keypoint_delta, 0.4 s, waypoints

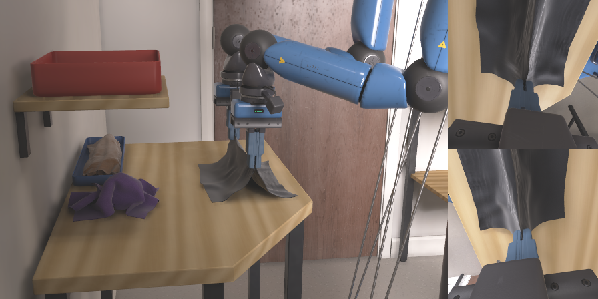R 21 326 1324, -3 100 -1, -99 -3 -16, 2. L 59 325 1093, -3 100 -1, 99 3 15, 2. Base. Camera 402, 0 27 96, 100 0 0

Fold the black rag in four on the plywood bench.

R553454507480499498489497499 L553454507480500496489498498 B500500500
